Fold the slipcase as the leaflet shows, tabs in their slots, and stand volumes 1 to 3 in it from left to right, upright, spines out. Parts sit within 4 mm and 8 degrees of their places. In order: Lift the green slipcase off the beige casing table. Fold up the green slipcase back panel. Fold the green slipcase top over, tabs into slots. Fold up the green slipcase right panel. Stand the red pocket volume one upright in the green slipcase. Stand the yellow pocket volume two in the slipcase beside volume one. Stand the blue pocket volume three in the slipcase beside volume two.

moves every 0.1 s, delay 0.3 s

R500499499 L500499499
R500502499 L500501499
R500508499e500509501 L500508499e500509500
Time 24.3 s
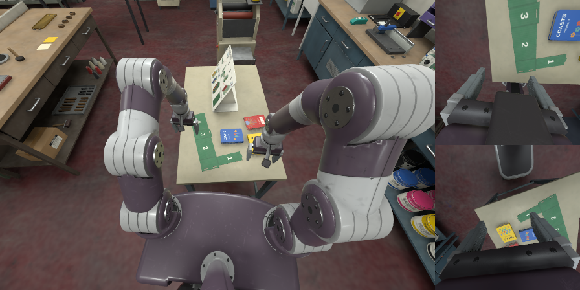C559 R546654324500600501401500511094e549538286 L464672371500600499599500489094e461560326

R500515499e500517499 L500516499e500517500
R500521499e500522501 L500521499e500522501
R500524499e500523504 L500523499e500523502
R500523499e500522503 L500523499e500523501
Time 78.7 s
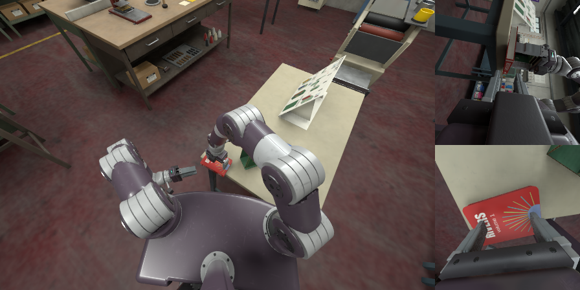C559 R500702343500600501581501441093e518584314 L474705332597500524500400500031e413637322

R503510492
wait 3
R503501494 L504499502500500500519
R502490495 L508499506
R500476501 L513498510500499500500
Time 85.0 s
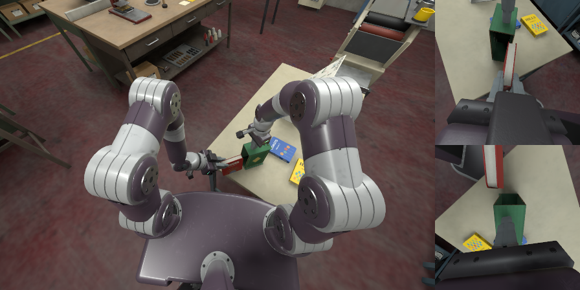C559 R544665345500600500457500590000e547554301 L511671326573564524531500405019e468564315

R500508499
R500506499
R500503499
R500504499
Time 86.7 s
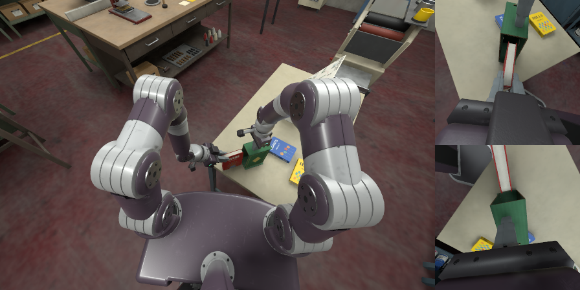C559 R545668345500600501468500595000e549555303 L513673335570568523532499405019e470565318

L509498508
L508498510
L509498511
L510499510
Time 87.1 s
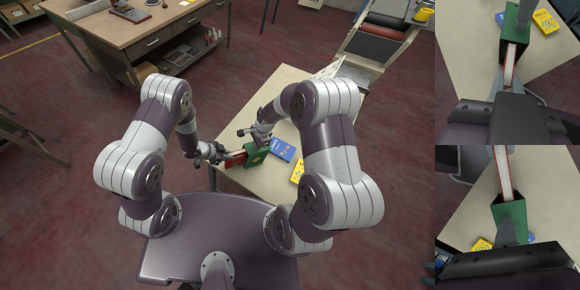C559 R545668345500600501468499595000e548555303 L517674338567571522532499405019e475564317

L511498509
L513498507
L514499505
L514498505
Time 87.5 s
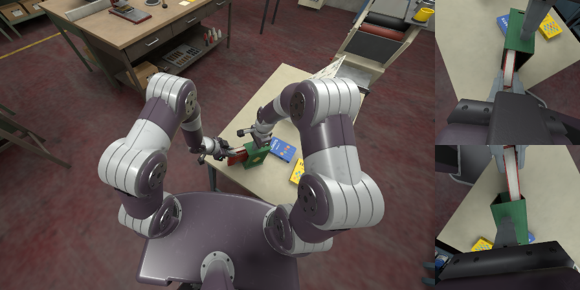C559 R545668345500600501468499595000e548555303 L521674342567571522532499405019e477564318

L513498504
L510498502
L506499501
hold
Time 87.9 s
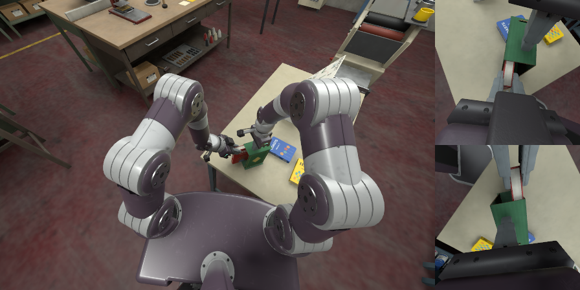C559 R545668345500600501468499595000e548555303 L528673345567571522532499405019e481565318

L499499499500500500500
hold
hold
hold
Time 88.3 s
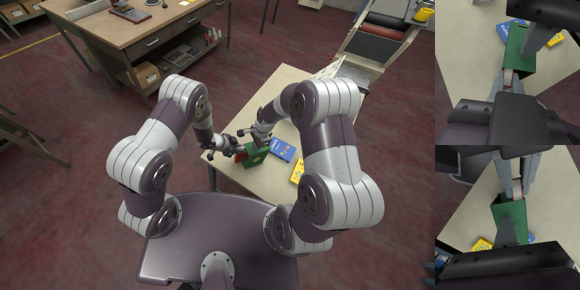C559 R545668345500600501468499595000e548555303 L531674346567571522532499405019e483565318

L500499499500500500513
hold
hold
hold
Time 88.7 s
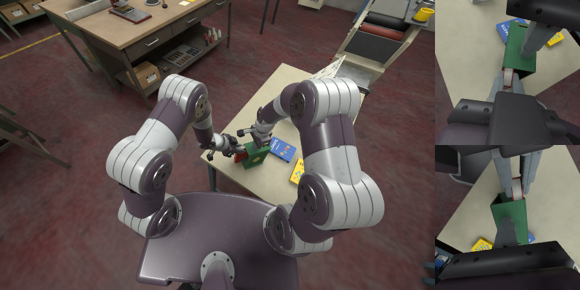C559 R545668345500600501468499595000e548555303 L530674346566572522532499405022e483565318

L494498498
L484496494
L472496492499498500500
L460498491496496500500
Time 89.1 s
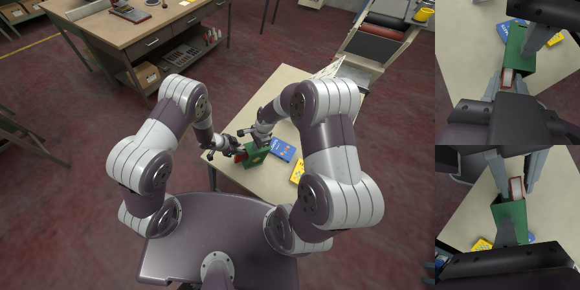C559 R545668345500600501468499595000e548555303 L530673346566572522532499405032e483565318

R500499499 L451505496490493498500
R500494499 L447516503483487496500
R503489501500502500500 L447521504478482494500
R509487503500506500500 L448520502477481492500
